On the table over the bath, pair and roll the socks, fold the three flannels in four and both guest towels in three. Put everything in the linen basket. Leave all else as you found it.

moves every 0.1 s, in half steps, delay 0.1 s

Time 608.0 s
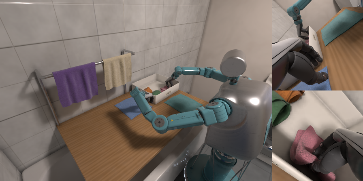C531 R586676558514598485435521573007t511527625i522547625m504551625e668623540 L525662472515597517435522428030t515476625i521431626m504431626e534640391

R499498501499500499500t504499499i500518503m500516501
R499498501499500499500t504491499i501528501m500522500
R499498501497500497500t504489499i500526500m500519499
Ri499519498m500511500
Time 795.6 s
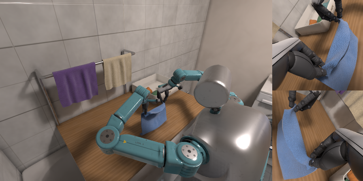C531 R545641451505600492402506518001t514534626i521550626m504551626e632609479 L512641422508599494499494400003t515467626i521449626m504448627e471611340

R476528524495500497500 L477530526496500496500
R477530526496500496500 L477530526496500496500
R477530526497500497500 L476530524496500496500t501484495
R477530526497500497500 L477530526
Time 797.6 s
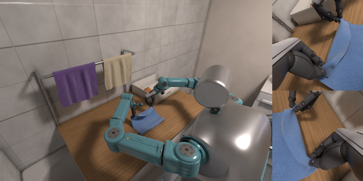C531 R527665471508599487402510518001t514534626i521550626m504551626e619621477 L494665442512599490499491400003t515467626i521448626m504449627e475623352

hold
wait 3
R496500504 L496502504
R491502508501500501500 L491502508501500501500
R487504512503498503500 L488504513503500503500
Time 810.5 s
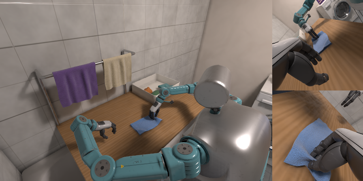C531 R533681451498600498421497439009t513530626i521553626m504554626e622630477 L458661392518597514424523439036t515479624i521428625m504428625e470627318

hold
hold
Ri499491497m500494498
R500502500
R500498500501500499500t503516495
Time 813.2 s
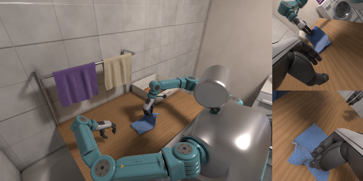C531 R523665443524595519425531442005t512532626i521551626m504552626e595613468 L458661392518597514424523439036t515479624i521428625m504428625e470627318

R470500476512500487500
R469506477512500487500
R470510479511500485500
R473514479511500485500
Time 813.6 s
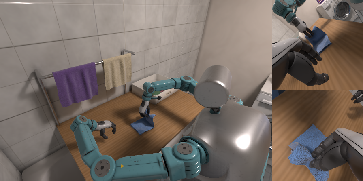C531 R517665438534590526428543445005t512532626i521551626m504552626e583611459 L458661392518597514424523439036t515479624i521428625m504428625e470627318

R474518477512500487500
R473520479512500487500
R474518480511500488500
R474518480509500489500e458518441
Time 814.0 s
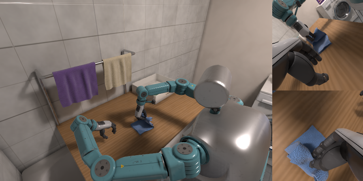C531 R511668434544584533434555449005t512532626i521551626m504552626e572612447 L458661392518597514424523439036t515479624i521428625m504428625e470627318

R474520480508500491500e462522440
R477518483507498493500
R481516485507498493500
R487510488506500495500 L500498500
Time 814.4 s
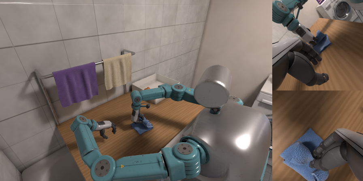C531 R506672431549579538438562452005t512532626i521551626m504552626e565616435 L458661392518597514424523439036t515479624i521428625m504428625e470627318

R492508491
R495504497
hold
hold
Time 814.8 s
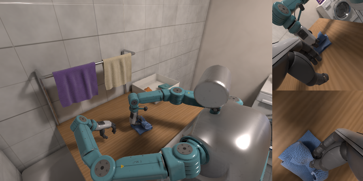C531 R505673429551577539439564453004t512532626i521551626m504552626e563617431 L458661392518597514424523439036t515479624i521428625m504428625e470627318

hold
R499498499497500503500t504514496i499494498m500497498
R497496497496500504500t503505498i500504500m500505499
R497494500495500507500t503495499i500515501m500514500
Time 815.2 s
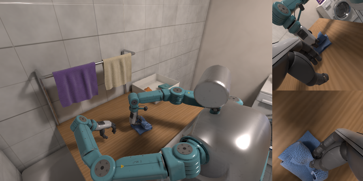C531 R504673429549578538438562452006t512532625i521552626m504554626e564616432 L458661392518597514424523439036t515479624i521428625m504428625e470627318

R497494500494500508500t503491499i500518500m500515499
R497494497494500508500t502490499i500519498m500513499
R497494497494500505500t501494500i500509498m500506500
R499496499496500504500t500498500i500502499
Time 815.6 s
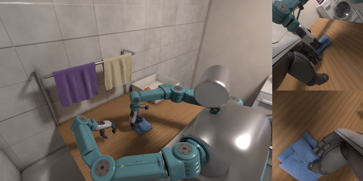C531 R504672428545582535435557450033t515523624i521572625m504570625e566616436 L458661392518597514424523439036t515479624i521428625m504428625e470627318

hold
hold
hold
hold
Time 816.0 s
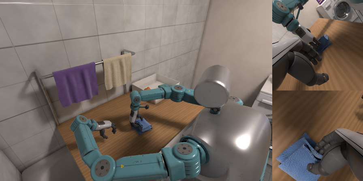C531 R504672428544583534434556449033t515523624i521570625m504570625e566616437 L458661392518597514424523439036t515479624i521428625m504428625e470627318

hold
R493496495497500505500t500495500i500505500m500505500
R485488489491500511500t500492500i500508500m500508500
R484480488488500516500
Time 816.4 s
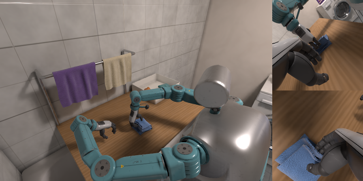C531 R502671427541586531432552448041t515519624i521575625m504575625e567616438 L458661392518597514424523439036t515479624i521428625m504428625e470627318

R484476488485500522500
R488472492482500524500t500499500
R493470495479500524500
R503468503479500524500e544500558
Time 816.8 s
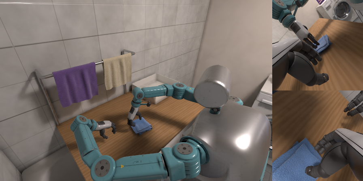C531 R499665425526595520425532442048t515515624i521578625m504578625e572616447 L458661392518597514424523439036t515479624i521428625m504428625e470627318

R512464511480500526500
R524462518480500526500
R531466523479500524500
R537476529480500523500
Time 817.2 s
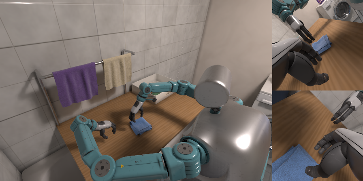C531 R502658427507600506421509439048t515515624i521578625m504578625e585617461 L458661392518597514424523439036t515479624i521428625m504428625e470627318

R542488532483500520500
R542498535486500518500
R542504535486500515500
R542510535489500512500e565526531
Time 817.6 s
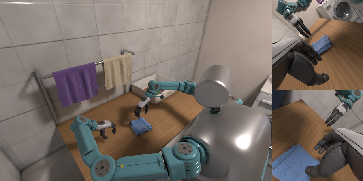C531 R511656434492600495421491439048t515515624i521578625m504578625e600624470 L458661392518597514424523439036t515479624i521428625m504428625e470627318

R542514535491500511500e562524525
R536518532491500508500e554524519
R530518527493500507500
R522514518494500505500
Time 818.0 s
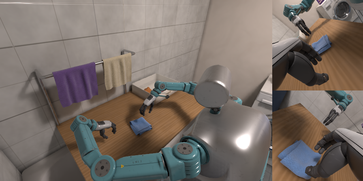C531 R519660441485598489422481440048t515515624i521578625m504578625e612629475 L458661392518597514424523439036t515479624i521428625m504428625e470627318

R516510512
R508506506
R503504503500500500500
R500500500
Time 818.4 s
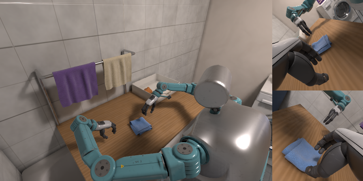C531 R521661442484598487422479441048t515515624i521578625m504578625e615631475 L458661392518597514424523439036t515479624i521428625m504428625e470627318

hold
hold
hold
R495508497
R492518494
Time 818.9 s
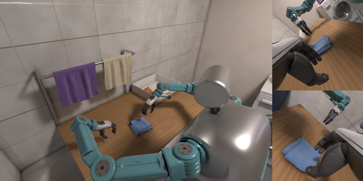C531 R520661442484598488422479441048t515515624i521578625m504578625e615631475 L458661392518597514424523439036t515479624i521428625m504428625e470627318

R486528491500502500500
R485532489500504500500
R485536489500504500500
R488540492500504500500
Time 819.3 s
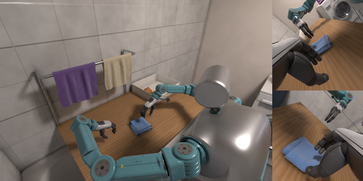C531 R518667440484598488421479442048t515515624i521578625m504578625e612634474 L458661392518597514424523439036t515479624i521428625m504428625e470627318

R492542494501504499500
R495542494501504499500
R497540497
R500536500
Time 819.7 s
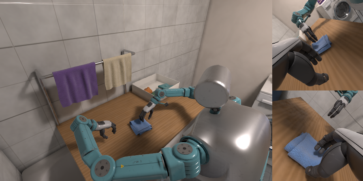C531 R516676439484598489419480444048t515515624i521578625m504578625e612639472 L458661392518597514424523439036t515479624i521428625m504428625e470627318

R500526500
R500518500e501502499
hold
hold
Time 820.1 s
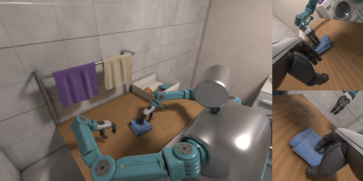C531 R516681439484598489419480444048t515515624i521578625m504578625e612640472 L458661392518597514424523439036t515479624i521428625m504428625e470627318

hold
R497502500499500501500t500503500i500498501m500497500
R496502498498500504500t500505500i500495500m500495500
R495500497497500505500t500505500m500495500
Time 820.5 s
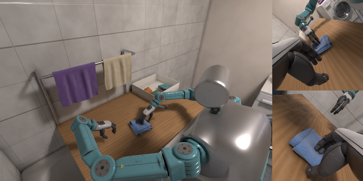C531 R515681438482598488420478444043t515518624i521576625m504576625e612641472 L458661392518597514424523439036t515479624i521428625m504428625e470627318

R496500498496500504500t500505500i500495500m500495500
R496500498496500504500t500504500i500496500m500495500
R496500496498500504500t500504500i500496500m500495500
R496502496498500504500t500504500i500495500m500495500
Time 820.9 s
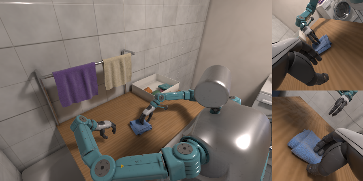C531 R514681438479597485421474445033t515523624i521571625m504570625e613642471 L458661392518597514424523439036t515479624i521428625m504428625e470627318

R496502498497500505500t500504500m500495500
R496500498496500504500t500504500i500495500m500494500
R496500498496500504500t500505500i500495500m500494500
R495500497497500505500t500505500i500495500m500494500
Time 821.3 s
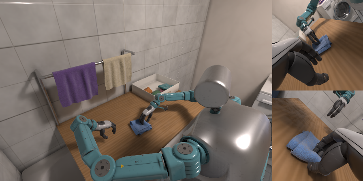C531 R513681437476595483422470446024t515527625i521566625m504565626e613644471 L458661392518597514424523439036t515479624i521428625m504428625e470627318

R496500496497500505500t500505500i500495500m500494500
R496500496t500506500i500494500m500493500
R495502497497500503500t500507500i500494500m500493499
Rt501507500i500493500m500492499
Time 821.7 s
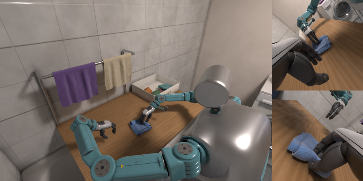C531 R512680436473594481423467446014t514530625i521560626m504559627e613645470 L458661392518597514424523439036t515479624i521428625m504428625e470627318

Rt501509499i500493499m500492499
R500502500t501504499i500492499m501492499
Ri500492499m501498498
Ri500492499
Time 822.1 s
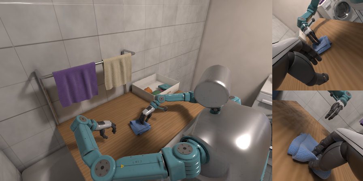C531 R512680436472594480423466446011t514529626i522555627m504555627e613645470 L458661392518597514424523439036t515479624i521428625m504428625e470627318

Rt501507498m500496498
Rt501512498i499495498m500494499
Rt502516496i499493497m500493498
R500500500t502518495i499493497m500493497
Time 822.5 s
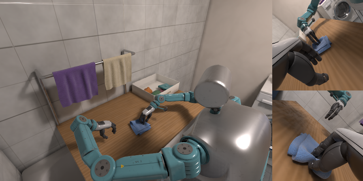C531 R512680436472594480423466446009t514529626i521551626m504555627e613645470 L458661392518597514424523439036t515479624i521428625m504428625e470627318

R496488498503502497500t502518495i499493497m500493497
R492472494505504493500
R486454491506504492500
R488444489506506489500
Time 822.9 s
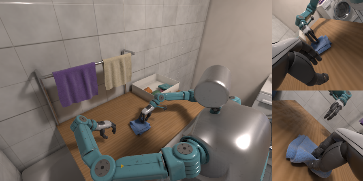C531 R511675435475596484420471447007t513529626i521550625m503553626e610641471 L458661392518597514424523439036t515479624i521428625m504428625e470627318

R492436494506512489500
R496432498506520489500e485438511
R497432497505524490500e490436509
R497432497503526492500
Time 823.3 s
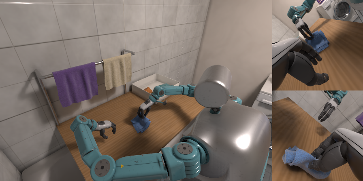C531 R510661435482598491412479457007t513529626i521550625m503553626e607628473 L458661392518597514424523439036t515479624i521428625m504428625e470627318

R500434497503528492500
R500436500503530492500
R501440504503532495500
R504446510501532499500
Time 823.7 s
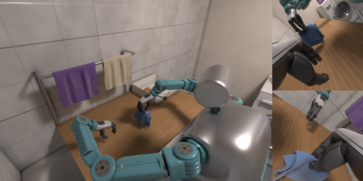C531 R510647435485599496404485477007t512529626i521549625m503553626e604618473 L458661392518597514424523439036t515479624i521428625m504428625e470627318

R509452525501532501500
R512456540500532503500
R514458549500530503500t505518496
R515464553500528503500
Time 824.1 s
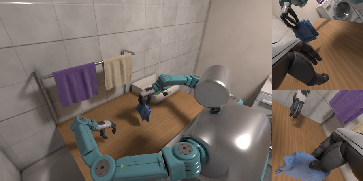C531 R512637442483599500401483500007t511529626i521549625m503553626e608612474 L458661392518597514424523439036t515479624i521428625m504428625e470627318

R517470555500526503500m501494498
R517474558501526504500t505519496i499494498e528480507
R516476560501526504500m501493497
R516478560501526501500
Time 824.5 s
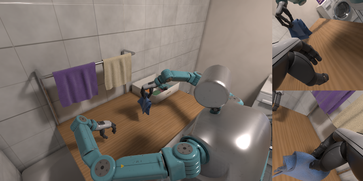C531 R516631455481598504404481519007t511530626i521550626m504554627e614608476 L458661392518597514424523439036t515479624i521428625m504428625e470627318

R516480560501528501500
R515484562501530504500i500492497m500492497
R513486563501530504500
R513488563503532503500
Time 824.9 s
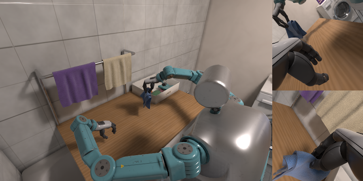C531 R519628469480598508411478539007t510531626i522551626m504554627e618607477 L458661392518597514424523439036t515479624i521428625m504428625e470627318

R512490562504532504500t505518495m501492496
R511490563504530504500
R509492564503530503500
R508494563503528503500e501488499
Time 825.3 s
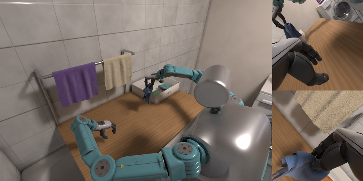C531 R521626482480597515422475558006t510531626i522551626m504553627e619606477 L458661392518597514424523439036t515479624i521428625m504428625e470627318

R507496556503526503500e501490499
R507496547503522503500
R505498536501516501500
R503500524501510501500
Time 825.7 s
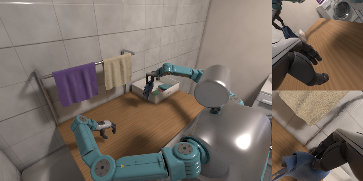C531 R523625493481596519433473569006t510531626i522551626m504554627e619605476 L458661392518597514424523439036t515479624i521428625m504428625e470627318

R501500510501506501500
hold
hold
R500500500
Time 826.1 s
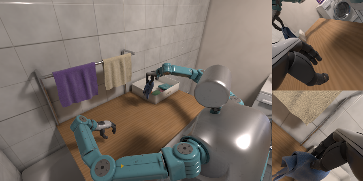C531 R523625494481596520435472571006t510531626i522551626m504554627e619605476 L458661392518597514424523439036t515479624i521428625m504428625e470627318

hold
hold
hold
hold
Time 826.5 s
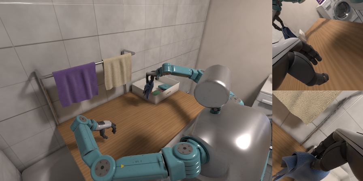C531 R523625494481596520435472571006t510531626i522551626m504554627e619605476 L458661392518597514424523439036t515479624i521428625m504428625e470627318

B500499500
B501495500
B501486500
B502475500
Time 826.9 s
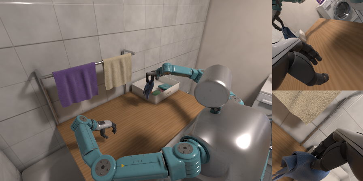C531 R524625496481596520435472571006t510531626i522551626m504554627e621605478 L459661394518597514424523439036t515479624i521428625m504428625e472627320

B503465501
B505456501
B505448501
B505442500
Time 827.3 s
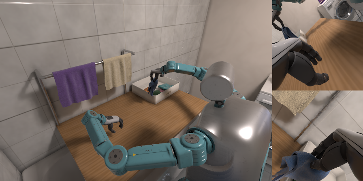C531 R537625510481596520435472571006t510531626i522551626m504554627e633605492 L472661407518597514424523439036t515479624i521428625m504428625e485627333

B506438500
B506436501
B506435501
B506436501
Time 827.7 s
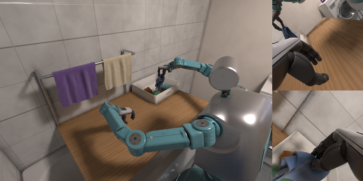C531 R556625531481596520435472570006t510531626i522551626m504554627e652605513 L491661428518597514424523439036t515479624i521428625m504428625e504627354

B506439501
B506443501
B505449500
B504457500
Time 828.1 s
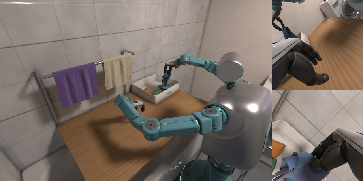C531 R573625550481596520435472570006t510531626i522551626m504554627e669605533 L509661447518597514424523439036t515479624i521428625m504428625e521627373

B503466501
B502476501
B501487500
hold
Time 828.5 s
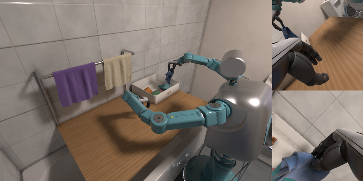C531 R581625558481596520434472570006t510531626i522551626m504554627e677605541 L516661455518597514424522439036t515479624i521428625m504428625e529627381

hold
hold
hold
hold
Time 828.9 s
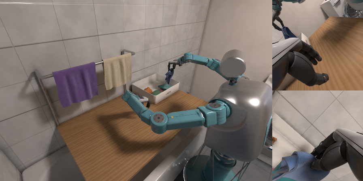C531 R581625558481596520434472570006t510531626i522551626m504554627e677605541 L516661455518597514424523439036t515479624i521428625m504428625e529627381

hold
hold
hold
hold
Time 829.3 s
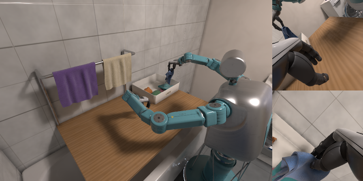C531 R581625558481596520434472570006t510531626i522551626m504554627e677605541 L516661455518597514424523439036t515479624i521428625m504428625e529627381

R494500508
R486502520501500501500
R480504531503502503500
R475506538503502503500
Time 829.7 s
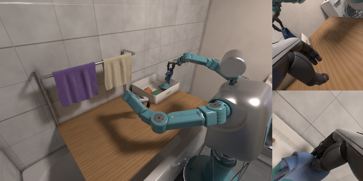C531 R578625562480596521435471570006t510531626i522551626m504554627e675606541 L516661455518597514424523439036t515479624i521428625m504428625e529627381

R472510541504502502500
R472514544505502503500
R472520541505502506500
R474526540505502506500
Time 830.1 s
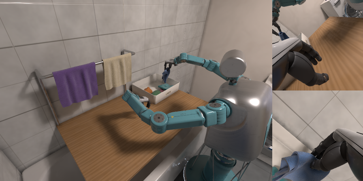C531 R572628571478595524437468570006t510531626i522551626m504554628e670608540 L516661455518597514424523439036t515479624i521428625m504428625e529627381

R474532534507502505500
R477538528507500505500
R480546520505500506500e493520498
R486550515
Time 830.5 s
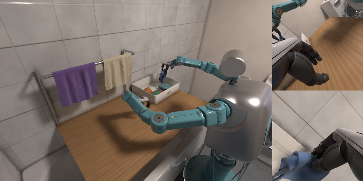C531 R567636578475593528438463569006t510531626i522551626m504554628e666612539 L516661455518597514424523439036t515479624i521428625m504428625e529627381

R491552511504500504500
R494554505
R506550495499500499500
R517542483492500494500
